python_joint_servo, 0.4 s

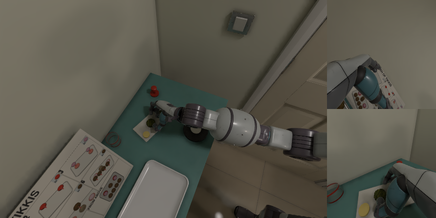R joints 29 13 -17 88 -3 -60 79, 823 -176 35, 44 42 -79, 69 -73 0, 30, tips 24 23 134, 24 93 137, 8 54 93. L joints -4 56 -2 102 38 16 103, 641 442 251, 60 -79 11, -78 -61 -14, 119, tips 21 13 152, 30 -130 154, 6 -130 154. Torso joints 568. Base. Camera 578 119 767, 26 -44 -86, -89 -45 -4
right.servo_j([0.508, 0.223, -0.291, 1.537, -0.054, -1.041, 1.377])
right.gripper.move(0.030)
right.move_thumb(0.024, 0.023, 0.134)
right.move_index(0.024, 0.093, 0.137)
right.move_middle(0.008, 0.054, 0.093)
left.servo_j([-0.073, 0.971, -0.041, 1.785, 0.671, 0.278, 1.791])
left.gripper.move(0.119)
left.move_thumb(0.021, 0.013, 0.152)
left.move_index(0.030, -0.130, 0.154)
left.move_middle(0.006, -0.130, 0.154)
torso.move(0.568)
base.move(0.000, 0.000, 0.000)

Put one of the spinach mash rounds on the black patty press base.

right.servo_j([0.510, 0.205, -0.296, 1.493, -0.075, -1.004, 1.386])
left.servo_j([-0.074, 0.970, -0.040, 1.787, 0.671, 0.278, 1.791])
